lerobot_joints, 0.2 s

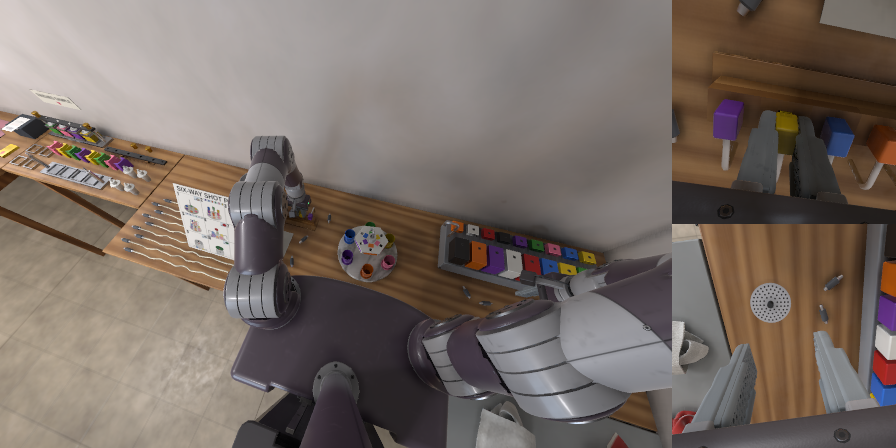R joints 52 2 28 119 1 31 33, 236 -411 328, 0 0 -100, 100 8 0, 48. L joints 18 63 23 73 0 20 -18, 473 321 67, 0 0 -100, 0 100 0, 16. Torso joints 882. Base. Camera 6 19 920, 47 14 -87, 29 -96 0
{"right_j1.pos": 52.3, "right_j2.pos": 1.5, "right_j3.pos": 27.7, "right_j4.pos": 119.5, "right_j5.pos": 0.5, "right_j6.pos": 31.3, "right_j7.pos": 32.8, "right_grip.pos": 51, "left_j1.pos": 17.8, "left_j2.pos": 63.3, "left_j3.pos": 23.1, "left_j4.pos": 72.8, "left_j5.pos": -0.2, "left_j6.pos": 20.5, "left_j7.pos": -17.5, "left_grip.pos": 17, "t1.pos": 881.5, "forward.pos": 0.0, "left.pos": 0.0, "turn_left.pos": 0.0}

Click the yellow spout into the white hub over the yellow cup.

{"right_j1.pos": 52.4, "right_j2.pos": 1.5, "right_j3.pos": 27.7, "right_j4.pos": 119.5, "right_j5.pos": 0.5, "right_j6.pos": 31.3, "right_j7.pos": 32.7, "right_grip.pos": 51, "left_j1.pos": 16.5, "left_j2.pos": 56.7, "left_j3.pos": 23.8, "left_j4.pos": 77.8, "left_j5.pos": -0.3, "left_j6.pos": 21.3, "left_j7.pos": -17.7, "left_grip.pos": 0, "t1.pos": 881.7, "forward.pos": 0.0, "left.pos": 0.0, "turn_left.pos": 0.0}
